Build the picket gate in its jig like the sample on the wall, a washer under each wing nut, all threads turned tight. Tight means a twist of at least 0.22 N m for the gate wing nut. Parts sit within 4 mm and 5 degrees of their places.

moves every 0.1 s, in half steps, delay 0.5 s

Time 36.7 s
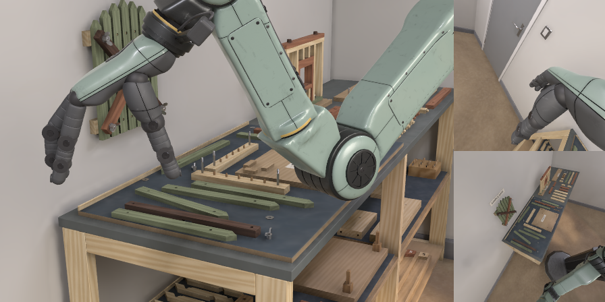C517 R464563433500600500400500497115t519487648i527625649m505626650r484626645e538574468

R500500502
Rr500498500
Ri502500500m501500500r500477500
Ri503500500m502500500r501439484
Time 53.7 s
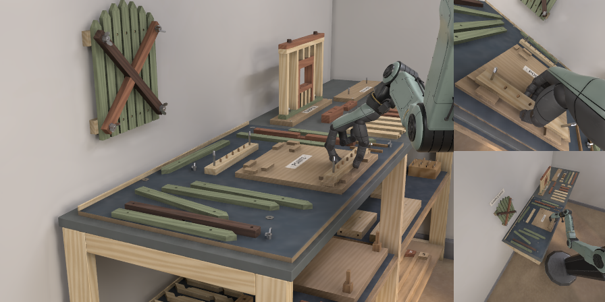C517 R577635653498600498412499547030t520530649i531580650m508580650r486552567e604587559

Rt500499500i500501500m500501500
hold
Rt500499500i500501500m500501500
Ri500501500m500501500
Rt500495500i500505500m500506500r500500501
Rt500493500i500507500m500509500r500498505
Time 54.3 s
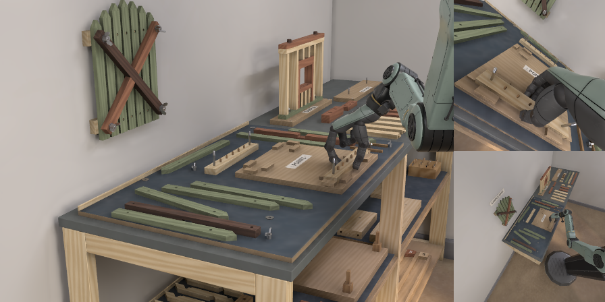C517 R577635653498600498412500547032t520529649i531581650m508580650r486552567e604587559

Rt499493500i500505500r500499506
Rt499494500m500505500r500499506
Rm500503500r500499506
Rr501499505
Rr501498505
hold
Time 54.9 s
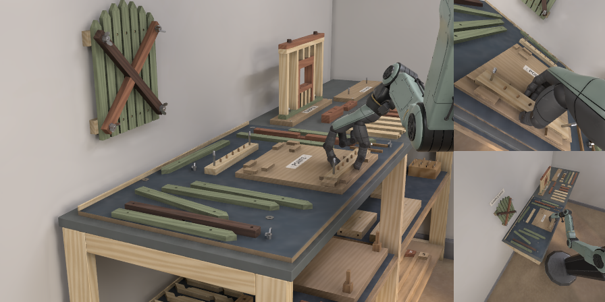C517 R577635653498600498412500547042t520525649i531587650m508587650r486551570e604587559

Rt500503500i500499500m500499500
Rt500509499i499496499m500497499r500500498
Rt501514498i499494499m500494499r500500496
R500492500i499496499
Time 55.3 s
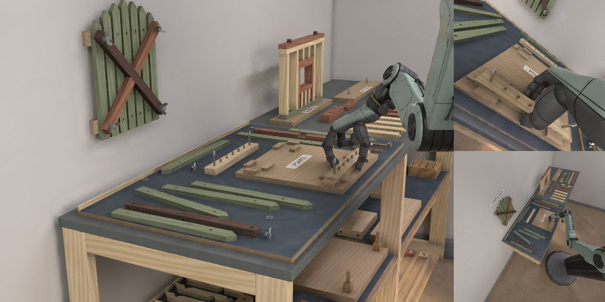C517 R577635653498600498412500547047t520523649i531588650m508590649r486550577e604587559

R498472500t500495501i500504501m500501501r500500502
R494446501t500492501i501506501
R490428502t500490501
R494448501t500496500
R498482500t499500500
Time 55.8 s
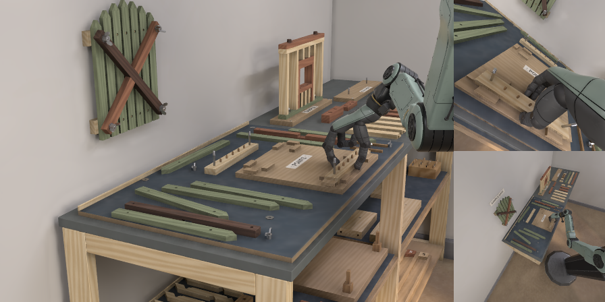C517 R577635653498600498412500547039t520528648i530584649m508588649r487549577e604587559

Rt500502500
R500500500
R483490504
R458480513
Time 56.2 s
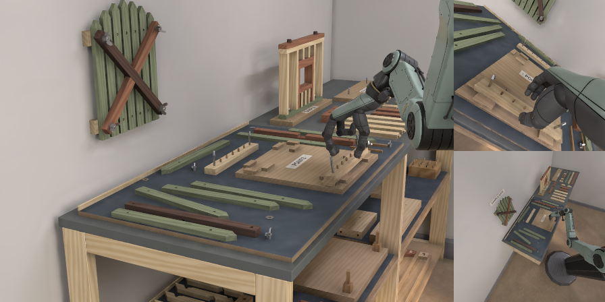C517 R576625653498600498412499547046t520523649i531588650m508588650r487549579e604586560

R442474516
R438474517
R421478522502500500500
R394484531
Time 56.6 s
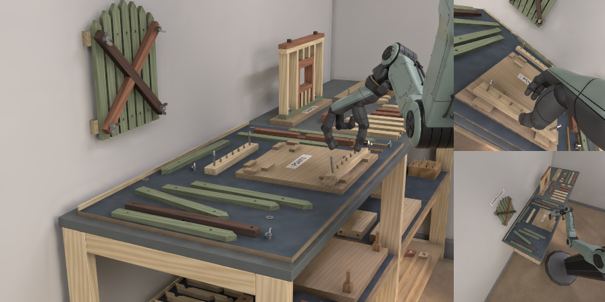C517 R576623653498600498412500547046t519523649i531589650m508588650r487549579e604585561

R379488534502502500500
R373488536
R373488536502500500500
R375488535504500499500
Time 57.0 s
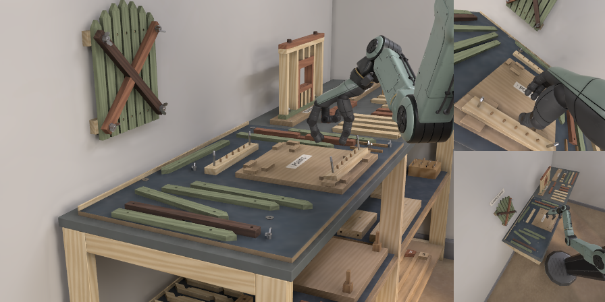C517 R565618656499600497412500547046t519524649i531589650m508588650r487549579e599583565

R377488535
R380488532
R392490529502502501500
R409492525
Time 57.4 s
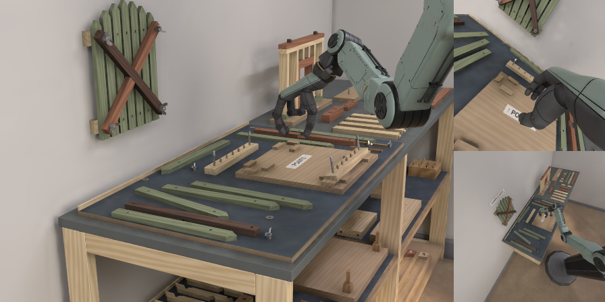C517 R540615664499600498412500548046t519524649i531589650m508588650r487549579e588576573

R431492519
R452494516
R475498508
R493498504
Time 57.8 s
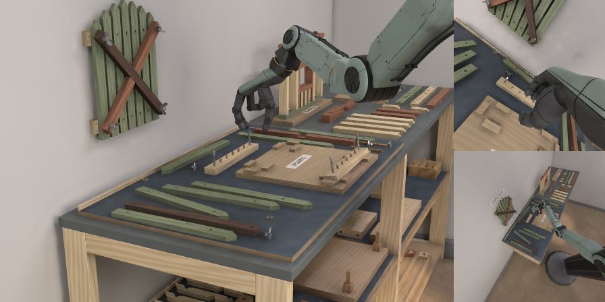C517 R513612672501600499412501547046t519524649i531589650m508588650r487549579e573563583

R500500500
hold
R500502500502500500500
R500506500e501510498
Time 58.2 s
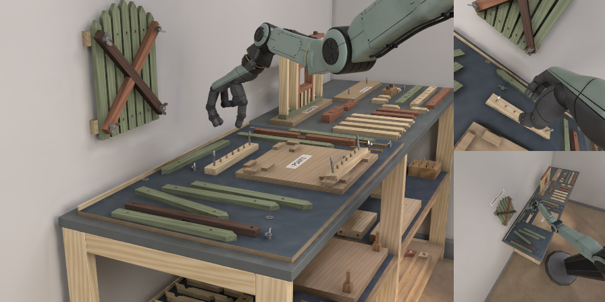C517 R497611676500600499412501548046t519524649i531589650m508588650r487549579e564549590

R500520500e501522498
R500536500e502536500
R500546500e500542500
R500552500e500542500
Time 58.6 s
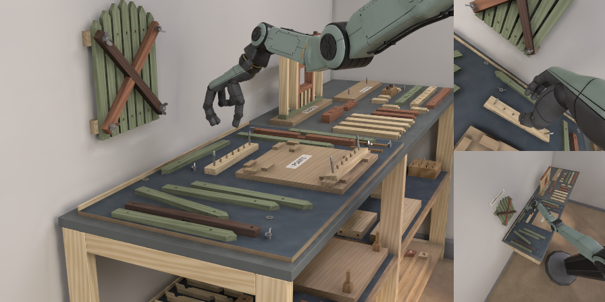C517 R495611676500600499412500548046t519524649i531589650m508588650r487549579e563548590

R500548500e500540500
R500542500e500542500
R500538500e500544500
R502534500e502546500
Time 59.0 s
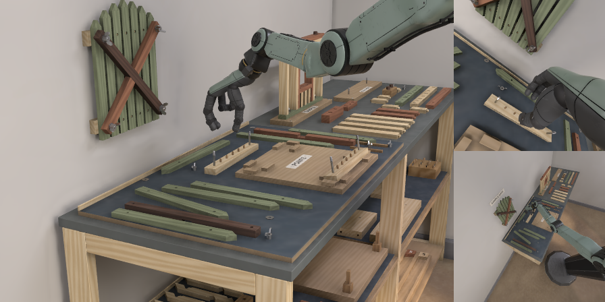C517 R496615676500600500412500548046t519524649i531589650m508588650r487549579e563553589

R500520500e501536498
Re500514500
R500498498
hold
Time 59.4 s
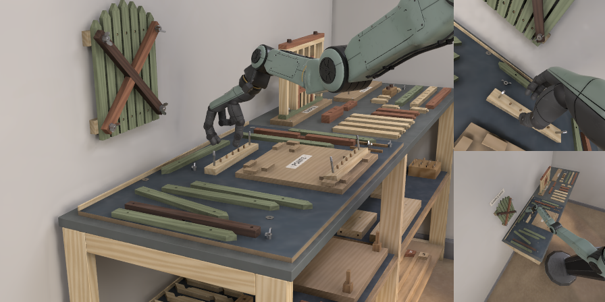C517 R495626677500600500412500548046t519524649i531589650m508588650r487549579e563562590

hold
hold
R500512502
R502522501500498500500
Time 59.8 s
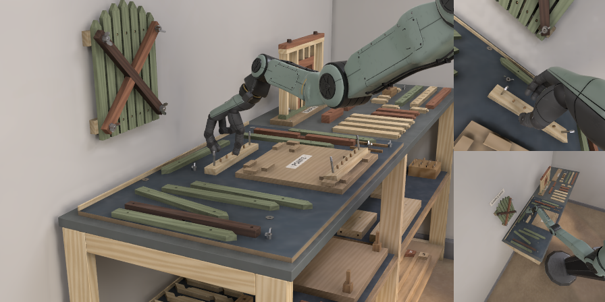C517 R495631677500600500412500548046t519524649i531589650m508588650r487549579e563569590

R502528501
R500530500
R500526500
R500520500
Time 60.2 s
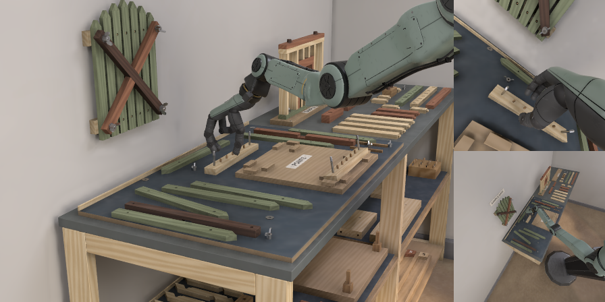C517 R496631676500600500412500548046t519524649i531589650m508588650r487549579e563569589

R500510500
hold
hold
hold
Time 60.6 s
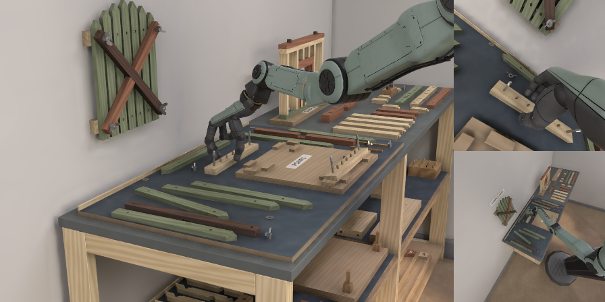C517 R496637677500600500412500547046t519524649i531589650m508588650r487549579e563567591

Rt500502500i500498500m500499500
Rt500505500i500495500m500495500
hold
Rt500505500i500494500m500495500
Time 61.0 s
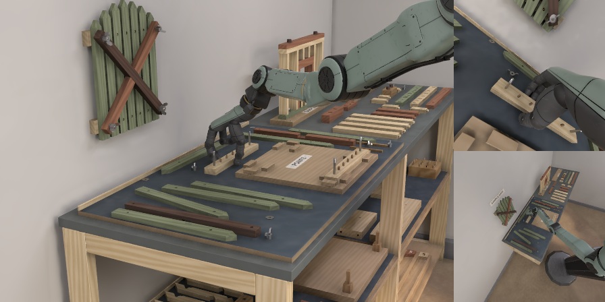C517 R496639677500600500412500547046t520524649i531589650m508588650r487549579e562566591

Rt500505500i500494500m500495500
Rt500506500i500494500m500495500
Rt500506500i500494500m500495500
Rt500502499i500497500m501500500
Rt501512497i499496498m500496498r500500499
Rt501521494i498492497m500492496r500500496
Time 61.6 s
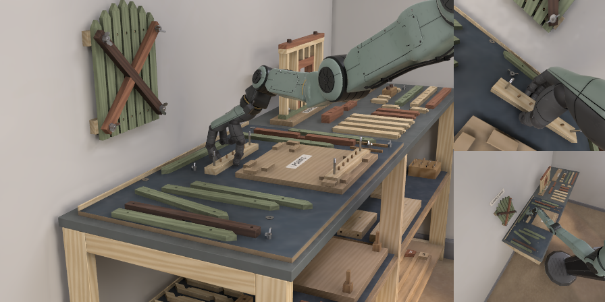C517 R496639677500600500412500547039t520526649i531584650m508584650r487549579e562566591

Rt502529492i498488496m499488495
Rm499489496r500500496
Rt503526493r500500497
Rr500500497
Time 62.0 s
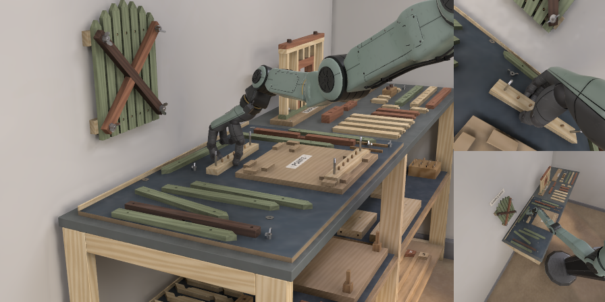C517 R496639677500600500412500547033t520527650i531579651m508580650r487549579e562566591

Rr500500497
R500500500r500501497
R502486500
R510468498r500501497
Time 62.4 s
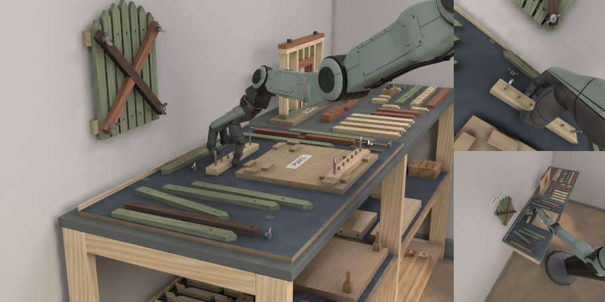C517 R496639677500600500412500547030t519530649i531579650m508579649r487549575e562566591

R530454495501500498500
R553454489500500492500
R577462485499500486500t502526493r499501498
R589474484496500483500
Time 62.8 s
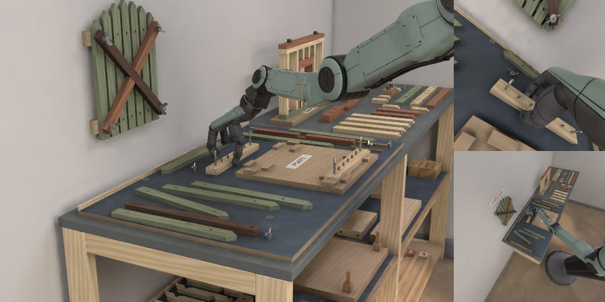C517 R496639677500600500412500547030t519530649i531579650m508579649r487549572e562566591

R584488483496500484500
R571498486497500488500
R549510490498500492500
R532516496
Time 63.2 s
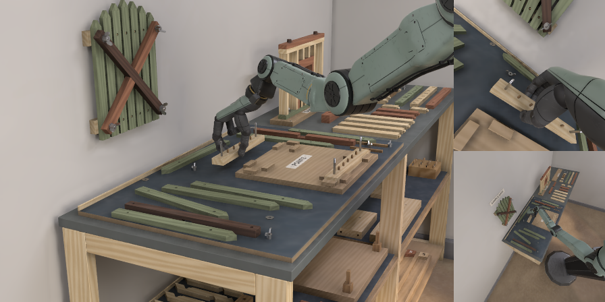C517 R502631675503600501412502547030t520530649i531579650m508579649r487550569e566575587

R514512499
R504504499
R500500498500500498500
hold
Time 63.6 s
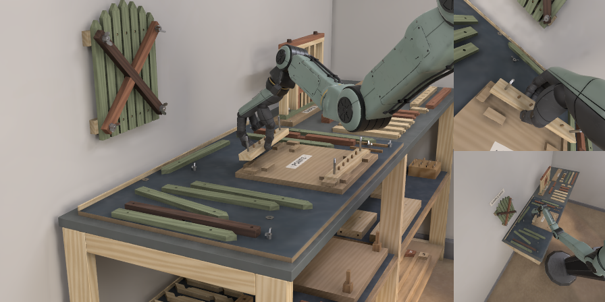C517 R518628672512599499413511547030t519530649i531579650m508580649r486551567e573582584

hold
R502502500500502500500
R502506500499504502500
R502508500
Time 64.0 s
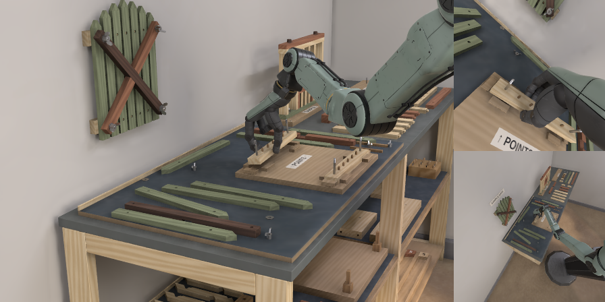C517 R524630671514599499413513547030t519530649i531579650m508580649r486551567e575584583

R500508500
R500508500
R500506498
R497502497
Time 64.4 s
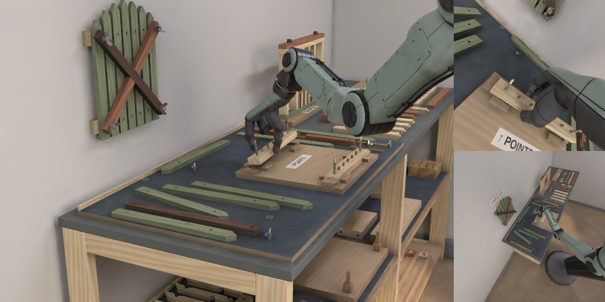C517 R525630671515599498413514548030t519530649i531579650m508580649r486551567e575584583

R497500495
R497500497498500500500
R500502500497500503500
R499502502
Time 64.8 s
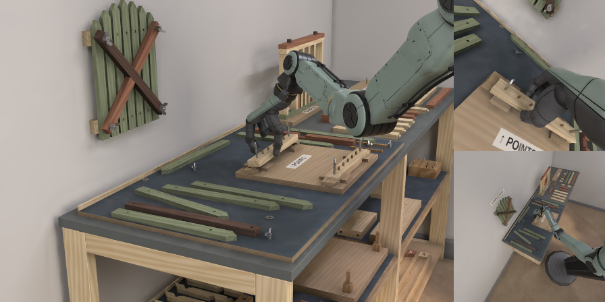C517 R525632671514599497414513549030t519530649i531579650m508580649r486551567e575584583

R496502501500500502500
R498500500504500507500
R503502497508500515500
R505502497508500516500
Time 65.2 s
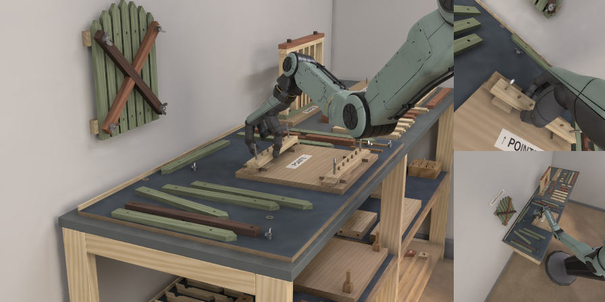C517 R524633670514599497414513549030t519530649i531579650m508580649r486551567e575585582

R505504497507500513500
R502502500504500507500
hold
R500498500
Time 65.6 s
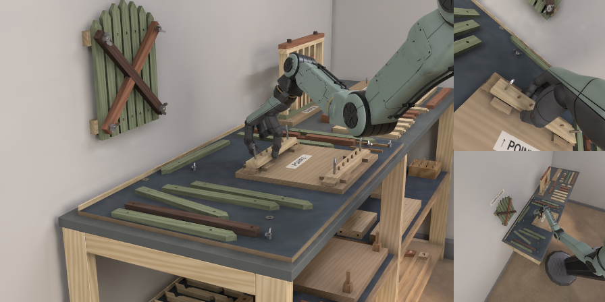C517 R524633671510599497413511549030t519530649i531579650m508579649r486551567e576585582

hold
hold
hold
R500502500
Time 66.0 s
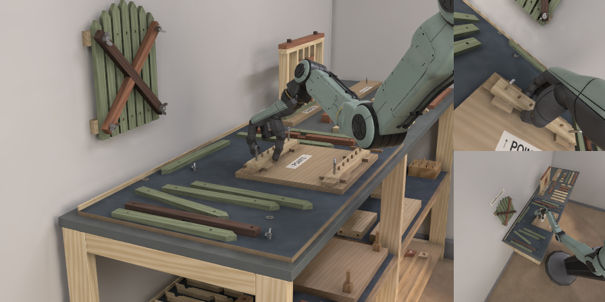C517 R524634670501600502413500549030t519530649i531579650m508580649r486551567e580590578

R500506500
R500506500
R500506500
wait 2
Rt502513497i499494498m500494498
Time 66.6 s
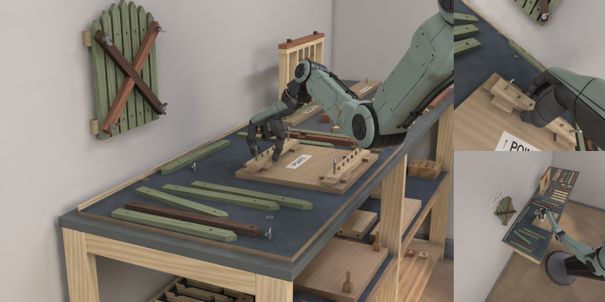C517 R524634671501600502413500549030t519530649i531579650m508580649r486551567e580590578

Rt500499500i500499500m500499500
Ri500501500m500501500
Rt500499500
Ri500501500m500501500
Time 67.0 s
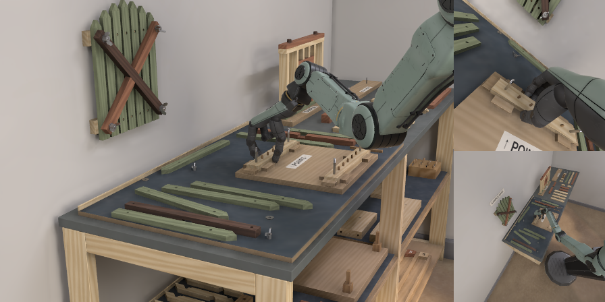C517 R524635671501600502413500549031t519530649i531579650m508580650r486551567e580590578

Rt500499500i500501500m500501500
Rt500495500i500506500m500505500r500500501
Rt500493500i500509500m500507500r500498506
Ri500510500r501497508
Ri500507500m500503500r501497508
Rt501497500i500505500r500500507
hold
Rt501500500r500501503
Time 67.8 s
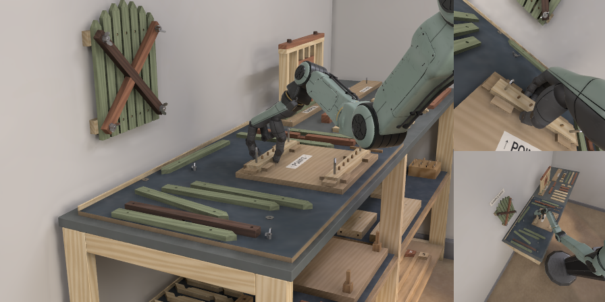C517 R524635671501600502413500549038t519526649i531583650m508584650r486551568e580590578

Rt500502500m500499500
Rt501509499i500497500m500496499r500500499
Rt501517497i499492499m500492498r500500496
Rt502524495i499488499m500490497
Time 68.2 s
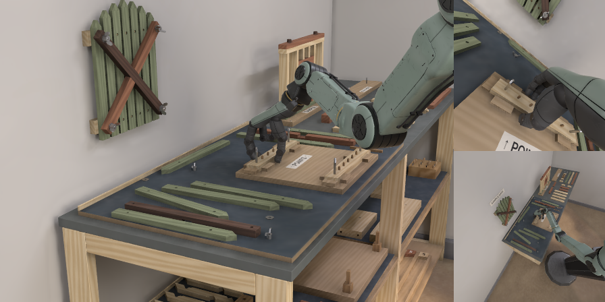C517 R524635671501600502413500549049t519522648i531591650m508588650r487548578e580590578

R500490500t499496501i500498501m500504501r500500502
R498470500t499492502
R491462490500498500500t499490502i501505501m500506502
R492478485m500503501r500500501
R498494490500498500500t500499500i500501500m500501500
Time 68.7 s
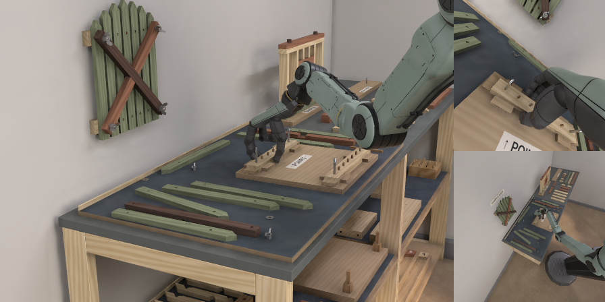C517 R524635671501600502413500549040t520528648i531590649m508585649r486549578e580590578

Rt501501499m500499499
hold
R500500498
R492494484500498500500
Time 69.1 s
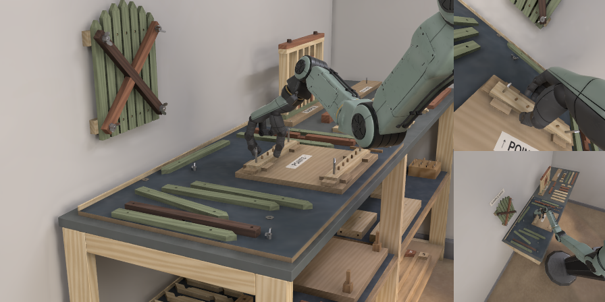C517 R524631670501600502413500549045t519524649i531588650m508588650r487549580e579590578

R480486462500494500500
R466488430500476500500
R453496404498458500500
R449500393498446499500
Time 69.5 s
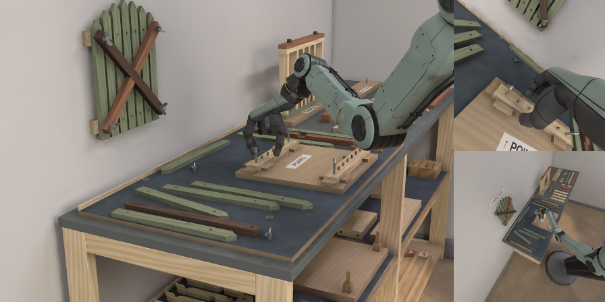C517 R523630669501600502412500548046t519524649i531589650m508588650r487549580e579590578

R449500393498442499500
R452502397498442500500
R453500401498442500500
R453500401496440501500
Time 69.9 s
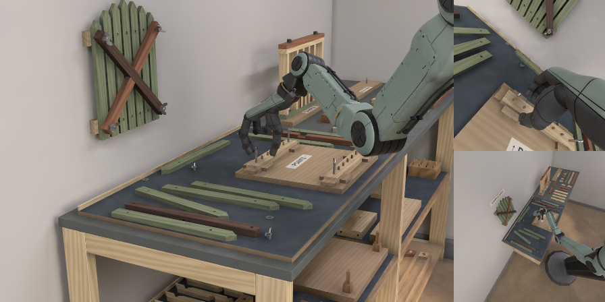C517 R519628660500600502409499540046t520524648i531589650m508588650r487549580e578594574

R453500401496440499500
R447502404498442499500
R437500406498442499500
R420500419496442499500
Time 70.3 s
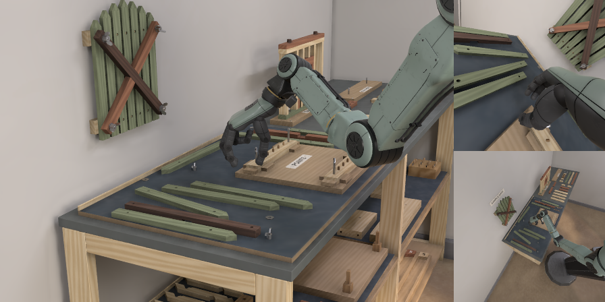C517 R508628637500600502400500500046t520524648i531589650m508588650r487549580e574597568

R404500437496446501500
R404504462498462500500
R413506483500478500500
R436508493
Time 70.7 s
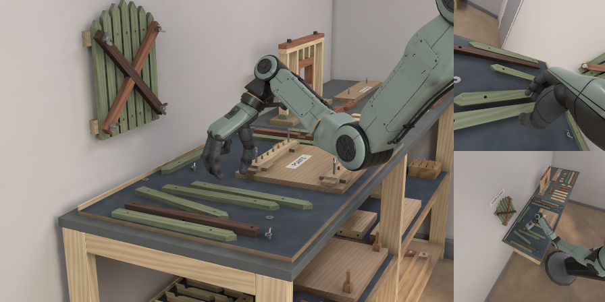C517 R497628616500600502410501457046t520524648i531589650m508588650r487549580e567597564

R460512496
R479510499
hold
hold
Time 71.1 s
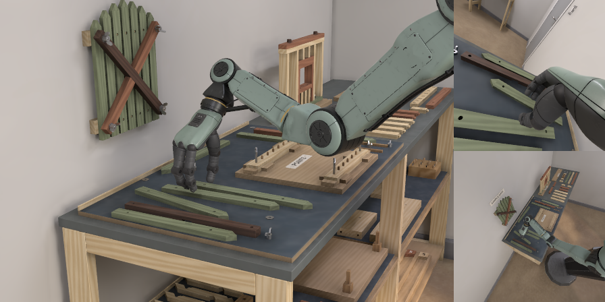C517 R478629602500600500432500426046t520524648i531589650m508588650r487549580e552587566

hold
R502512501t500502500i500497499m500498500
R502522501498500500500m500499500
R502528501t500510499i500494499m500496499r500500498
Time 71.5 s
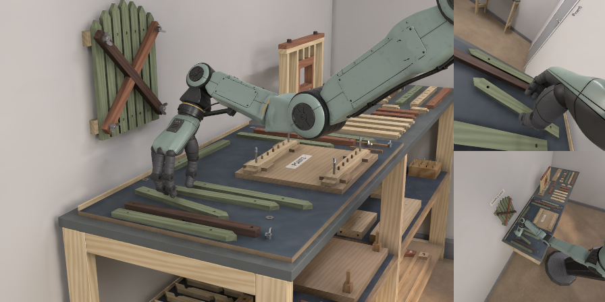C517 R468631601501600500435500424046t520524648i531589650m508588650r487549580e545579567

R500528502t500501500i500499500m500498500r500499500
R500528500t500503500i500499500m500498500r500499500
R500522498t501510498i499495499m500494499r500500498
Rt500499501i500501501m500500501r500501500
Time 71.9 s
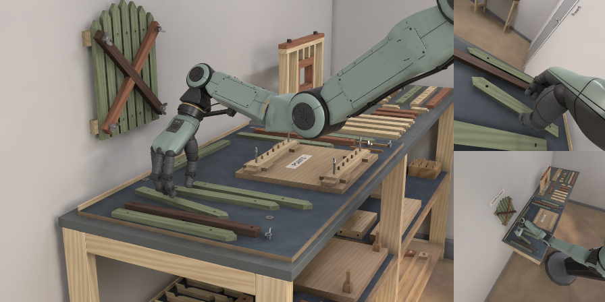C517 R468632601500600500435500424045t520524648i531588650m508588650r487549580e545580567

R502502500i500502501
Rt499493501r500500502
Rt499494501m500502500
Rt499499501i500497500m500498500
